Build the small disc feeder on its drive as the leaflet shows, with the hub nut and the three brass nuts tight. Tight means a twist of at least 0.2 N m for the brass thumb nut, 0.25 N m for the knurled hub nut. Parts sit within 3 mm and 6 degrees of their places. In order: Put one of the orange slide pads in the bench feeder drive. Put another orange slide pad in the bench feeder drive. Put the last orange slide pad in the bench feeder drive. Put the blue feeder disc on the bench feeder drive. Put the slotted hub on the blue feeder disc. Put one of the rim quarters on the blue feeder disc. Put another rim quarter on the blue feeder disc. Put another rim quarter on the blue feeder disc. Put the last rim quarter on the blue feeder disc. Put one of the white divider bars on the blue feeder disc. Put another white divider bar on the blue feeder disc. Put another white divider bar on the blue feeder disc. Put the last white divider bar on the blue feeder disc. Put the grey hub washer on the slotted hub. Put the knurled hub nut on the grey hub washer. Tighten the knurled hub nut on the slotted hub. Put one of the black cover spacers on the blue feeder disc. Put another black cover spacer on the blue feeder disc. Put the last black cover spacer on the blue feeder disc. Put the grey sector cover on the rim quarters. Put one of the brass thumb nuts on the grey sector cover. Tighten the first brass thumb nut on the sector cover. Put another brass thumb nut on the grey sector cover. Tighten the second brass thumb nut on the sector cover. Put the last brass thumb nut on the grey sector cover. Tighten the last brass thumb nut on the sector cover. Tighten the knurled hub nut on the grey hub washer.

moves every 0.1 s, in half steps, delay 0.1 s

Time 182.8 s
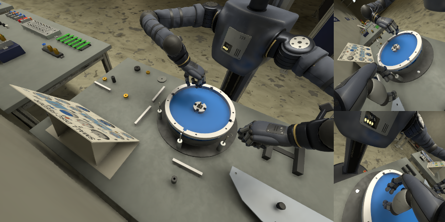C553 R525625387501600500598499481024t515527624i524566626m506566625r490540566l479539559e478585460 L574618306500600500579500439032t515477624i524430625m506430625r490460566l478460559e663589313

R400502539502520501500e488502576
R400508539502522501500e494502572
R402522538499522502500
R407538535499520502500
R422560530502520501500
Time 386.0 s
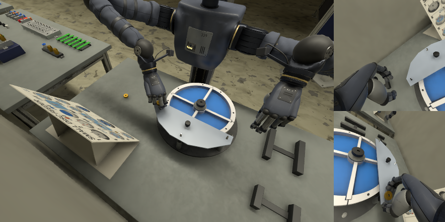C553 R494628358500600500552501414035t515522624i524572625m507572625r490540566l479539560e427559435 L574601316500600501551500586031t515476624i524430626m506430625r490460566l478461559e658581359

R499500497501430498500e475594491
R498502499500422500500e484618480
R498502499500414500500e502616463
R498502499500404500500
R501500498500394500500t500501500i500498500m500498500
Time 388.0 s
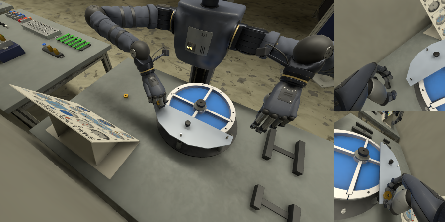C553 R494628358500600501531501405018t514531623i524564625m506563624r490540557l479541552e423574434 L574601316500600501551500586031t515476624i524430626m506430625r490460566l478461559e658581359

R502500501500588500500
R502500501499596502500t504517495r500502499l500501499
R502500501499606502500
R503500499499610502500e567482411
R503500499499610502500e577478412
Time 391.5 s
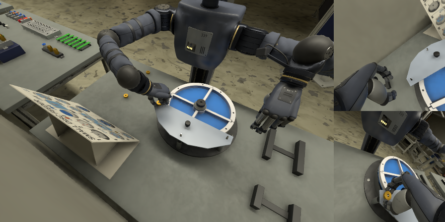C553 R493628358500600500589500545019t515530624i524565625m506564625r490541565l479539558e438588412 L574601315500600501551500586031t515476624i524430626m506430625r490460566l478461559e658581359

R499500502t501512496i499495499m500495498r500500497l501500497
R499500502500522500500t502514496i499494499m500494498r500500497e483494519
R499500502500564500500t502512497i499495499l500500498
R499500504499596502500r500500497l500500498
R499500504499608502500l500500498e445482578
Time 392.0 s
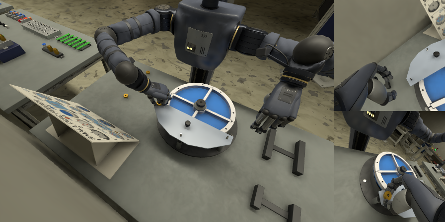C553 R493628358499600501600501506018t515531624i523565625m506564625r490540560l479539554e431587420 L573601316500600501551500586031t515476624i524430626m506430625r490460566l478461559e658582359

R499500502498606499500t502515495i499494498m500493497r500501497l500501498
R501500503498596499500t502516495i499492498m500492497e468454561
R501500503498588499500t502518494m500491497l500501499
R501500503498584499500r499501499l500501499
R501500503500580500500t503518494r499501499
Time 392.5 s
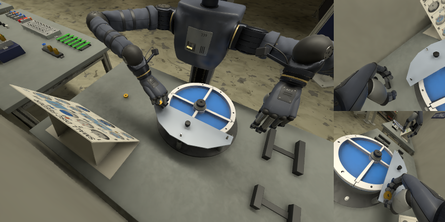C553 R493628358500600500568500426018t514532624i524564625m506564625r490541557l479541552e423577434 L574601316500600501551500586031t515476624i524430626m506430625r490460566l478461559e658581359

R501500503500578500500i499492497l500501499e505478498
R502500501499582502500
R502500501499586502500m500490496r500501499
R502500501499594502500
R503500499501604503500
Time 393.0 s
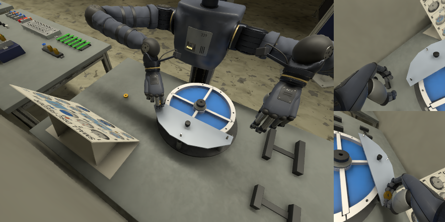C553 R494628359501600500496500400018t514532624i524565625m506564625r490543556l478542551e427572429 L573601316500600501551500586031t515476624i524430626m506430625r490460566l478461559e658581359

R503500499501608503500
R501500498499610502500
R503500499501610503500e581468418
R501500498501612503500e593440428
R501500498503612503500t502509497i499496499m500495498e598428443
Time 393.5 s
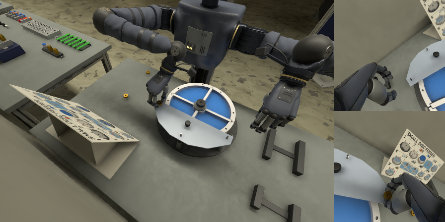C553 R494628358502600499413501451017t514532624i524564624m507564625r490543556l478542551e446564408 L573601316500600500551500586031t515476624i524430626m506430625r490460566l478461559e658581359

R501498498503610503500t500501500i500501500m500500501e590444455
R501498498501586503500t500499500i500502500m500502500
Rt500498500i500503500m500503500
R497500501502484501500t501497500i500503500m500503499e501490504
R497500501500434500500t501493500i500505500m500505500r500499502l500499501
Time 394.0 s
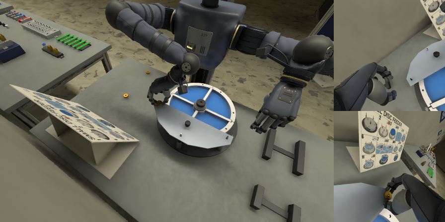C553 R494628358500600500400500501024t514528624i524568625m507568625r490543556l478542551e458557402 L573601315500600501551500586031t515476624i524430626m506430625r490460566l478461559e658581359

R499498502500404500500t501493500r500497503l501497503
R499498504500392500500r500498506l501498505e439486555
R499500504500390500500i500501500
R499500502500390500500i499501501m500501500r500500503l500500502e424504573
R499500502501392498500r500500502l500500502
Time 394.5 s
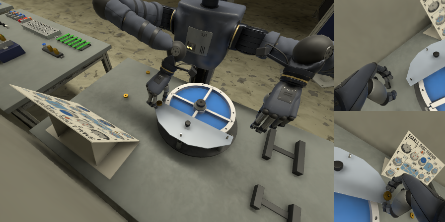C553 R494628358500600501443500418035t515522624i524572625m507572625r490540562l479539556e441555417 L574601316500600501551500586031t515476624i524430626m506430625r490460566l478461559e658581359

R497500501499392497500r500500502e427522583
R497500501499396497500r500500502l500500502
R497500501498408499500r500500502
R498500499501420498500r500500502l501500502
R499500497501426498500
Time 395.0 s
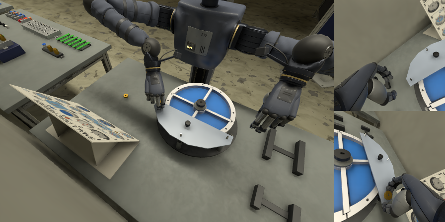C553 R494628359499600501529501404036t515522624i523572626m507572625r490540565l478539559e427561433 L573601316500600500551500586031t515476624i524430626m506430625r490460566l478461559e658581359

R497500497499430497500
R497498497499430497500e487548502
R499500497500426500500e488582487
R498500499500420500500e494608475
R498502499500412500500e510598459
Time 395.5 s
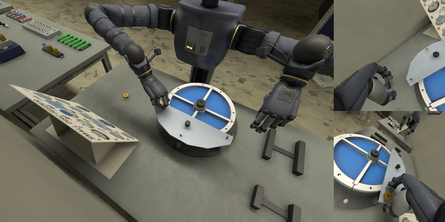C553 R493628358500600500583500444036t515521624i523572626m507572625r490540566l479539559e424578432 L574601316500600500551500586031t515476624i524430626m506430625r490460566l478461559e658581359

R498502499500402500500
R501500498500394500500t500503501i500495500m500496500
R501500496500390500500t500511501i500488500m500488500
R501500496500396500500t500511500e562504420
R501500498500436500500t500506499i500496499m499497499
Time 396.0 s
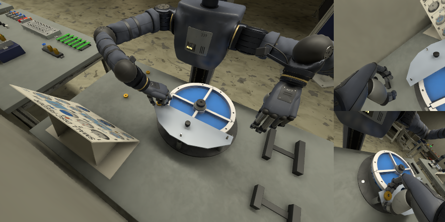C553 R494628358501600500594499535021t515529625i524564626m507564626r490540566l479539559e435588414 L574601315500600501551500586031t515476624i524430626m506430625r490460566l478461559e658580359

R497500501501486503500t501510496i499495497m499497497r500500497l500500498
R497500503501542503500t501518493i499491496m499494496
R497500501499586502500t501518494i499490497m500493497r500500497l501500497e448490564
R499498504499606502500t502518494i498489497m500492497r500500497
R501498504499608502500i498489497r500500497l501501497
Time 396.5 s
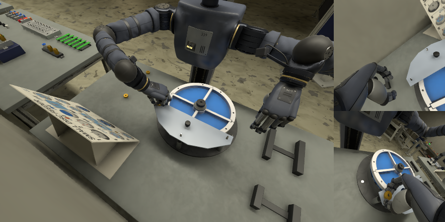C553 R493628358499600501600501494018t513532623i524564625m506564624r490540562l479539556e429586423 L573601316500600501551500586031t515476624i524430626m506430625r490460566l478461559e658581359

R501498503498600499500t504517495m500491497r500500497e465462564
R499498502498592499500t505517495r500500497l500500498
R499498502498586499500r500501497l500500498e488446536
R502498501498582499500
R501500503498578499500e499472508
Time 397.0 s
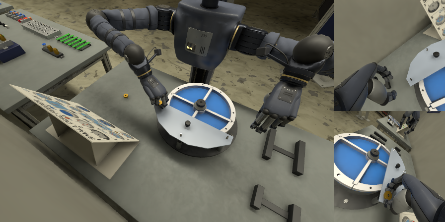C553 R493628358500600501562501421018t514531624i524563625m506564624r490541558l479540553e423575434 L574601316500600500551500586031t515476624i524430626m506430625r490460566l478461559e658581359

R501500503498580499500r500501498l500501499e505496491
R502498501500584500500
R502498501499588502500
R502500501499598502500r499501499l500501499
R502498501499606502500e555480420
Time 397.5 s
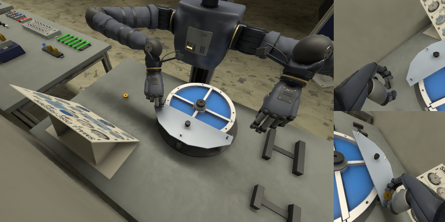C553 R494628358501600500476501403018t514531624i524564625m506564624r490542556l478541551e428572426 L574601316500600501551500586031t515476624i524430626m506430625r490460566l478461559e658581359

R502498501499610502500
R503498499499612502500e576476414
R503498499499612502500e588454423
R503498499501610503500t503514496i498492498m500494498e593430439
R501498498501610503500t501505499i499497499m500498499e595428453
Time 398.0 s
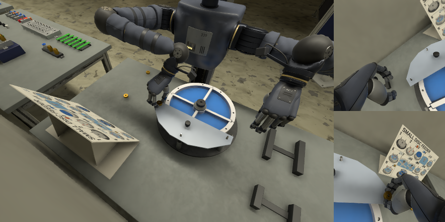C553 R494629358501600500405501470018t514531624i524564625m506564624r490542556l478542551e448563406 L573601316500600500551500586031t515476624i524430626m506430625r490460566l478461559e658581359

R500498500501604503500t500499500i500501500m500501500e588436465
R500498500499566502500t500498500i500502500m500502500e557460482
R500498500500524500500t501497500i500503500m500503500
Rt501496500i500504500m500503500
Rt501494500i500506500m500506500r500500503l500498504
